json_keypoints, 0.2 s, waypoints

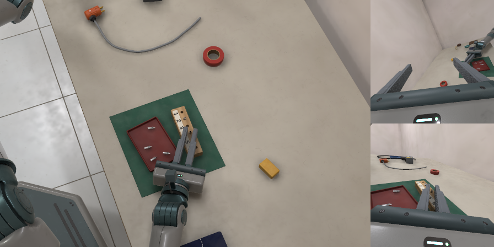R 577 -132 40, 66 73 -15, 74 -67 0, 15. L 656 295 320, 33 -94 -7, -91 -30 -29, 128. Camera 168 -772 1514, 25 40 -88, 86 -51 1
{"right": {"points": [497.2, -219.5, 58.4, 564.1, -120.1, 39.9, 589.8, -143.5, 39.7]}, "left": {"points": [615.9, 407.5, 328.8, 588.5, 272.5, 298.6, 722.9, 316.6, 342.1]}}

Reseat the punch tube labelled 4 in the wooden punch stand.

{"right": {"points": [497.3, -219.4, 59.9, 564.0, -120.2, 39.2, 589.7, -143.6, 39.1]}, "left": {"points": [616.1, 407.4, 328.5, 588.8, 272.5, 298.2, 723.1, 316.6, 341.9]}}
